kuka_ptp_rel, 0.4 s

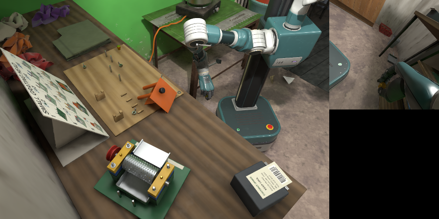R joints 147 62 92 137 91 67 -27, 77 -357 558, 0 0 -100, 98 21 0, 12, tips 15 31 124, 23 56 125, 6 60 125, -10 43 56, -22 41 51. Torso joints 398. Base. Camera 991 -667 1556, -64 4 -77, 8 100 -2

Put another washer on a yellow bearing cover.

PTP_REL {A1 -0.12, A2 -0.78, A3 -0.27, A4 0.24, A5 -0.45, A6 0.32, A7 0.59}
GRIP(0.0)
SET_thumb({thumb_x -0.2, thumb_y -3.0, thumb_z 1.0})
SET_index({index_x 0.7, index_y 1.6, index_z 0.1})
SET_ring({ring_x 0.1, ring_y -0.1, ring_z 1.2})
